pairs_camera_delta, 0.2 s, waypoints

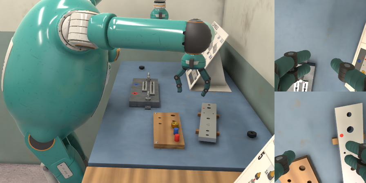R 209 -5 1303, 1 94 35, 94 11 -32, 75, tips 0 -47 145, 12 45 147, -12 45 147. L 108 -266 1709, 0 94 34, 100 -2 6, 30, tips 0 24 145, 12 -22 147, -12 -22 147. Base. Camera 533, 2 -94 -34

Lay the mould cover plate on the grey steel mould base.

R: position x=+31 y=+23 z=-55 rotation rx=-0.1 ry=-0.7 rz=-0.2 grip=+1 thumb thumb_x=+0 thumb_y=+0 thumb_z=+0 index index_x=+0 index_y=+0 index_z=+0 middle middle_x=+0 middle_y=+0 middle_z=+0 | L: position x=+0 y=+0 z=+0 rotation rx=+0.1 ry=+0.0 rz=+0.0 grip=-1 thumb thumb_x=+0 thumb_y=+0 thumb_z=+1 index index_x=+0 index_y=-1 index_z=+0 middle middle_x=+0 middle_y=-1 middle_z=+0 | base forward=+0 left=+0 turn_left=+0.0
